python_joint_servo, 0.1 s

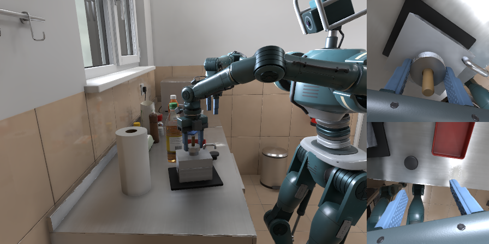R joints 105 54 -100 113 -81 90 -132, 419 -228 1077, 0 -1 -100, 17 -98 1, 70. L joints 104 -5 -129 57 -54 67 159, 546 -14 987, 0 0 -100, -94 -33 0, 53. Torso joints 466. Base. Camera 675 862 1346, -10 -95 -28, -99 11 -3
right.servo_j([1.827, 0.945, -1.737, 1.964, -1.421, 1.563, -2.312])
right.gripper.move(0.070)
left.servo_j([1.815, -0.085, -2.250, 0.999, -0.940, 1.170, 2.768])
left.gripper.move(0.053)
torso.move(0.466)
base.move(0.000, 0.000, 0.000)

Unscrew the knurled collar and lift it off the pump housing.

right.servo_j([1.827, 0.946, -1.737, 1.966, -1.421, 1.563, -2.310])
left.servo_j([1.821, -0.080, -2.248, 1.006, -0.940, 1.173, 2.769])
left.gripper.move(0.064)
